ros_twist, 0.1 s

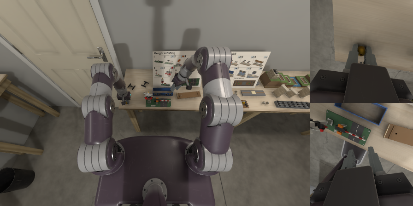R 518 -139 180, 0 24 -97, 51 -83 -21, 33. L 501 232 16, -1 0 -100, -1 -100 0, 18. Base. Head 0 60. Camera 11 0 867, 49 0 -87, 0 -100 0

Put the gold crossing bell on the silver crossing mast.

right_twist: {linear: {x: 0.000, y: 0.000, z: 0.000}, angular: {x: 0.00, y: 0.00, z: 0.00}}
right_gripper: {position: 0.033}
left_twist: {linear: {x: 0.000, y: -0.004, z: 0.044}, angular: {x: 0.00, y: 0.00, z: 0.00}}
left_gripper: {position: 0.000}
cmd_vel: {linear: {x: 0.000, y: 0.000}, angular: {z: 0.00}}
head: {pan: 0.00, tilt: 0.00}
